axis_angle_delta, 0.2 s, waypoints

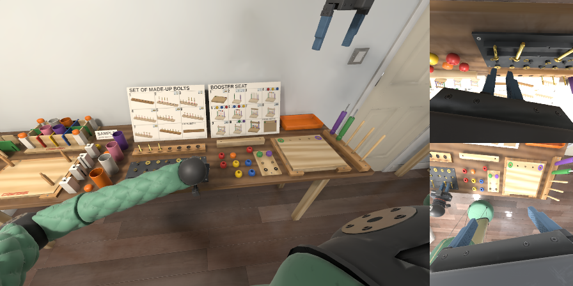R 489 -556 525, 0 0 -100, 0 -100 0, 110. L 607 -152 64, 68 -21 -71, 44 89 15, 22. Base. Camera 136 -39 618, 69 -30 -66, -40 -92 0

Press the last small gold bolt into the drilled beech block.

right position: 0.0 0.0 0.0
left position: -1.2 -0.9 -1.4; rotation: -0.67 0.19 0.71 11.1
base: 0.0 0.0 0.0
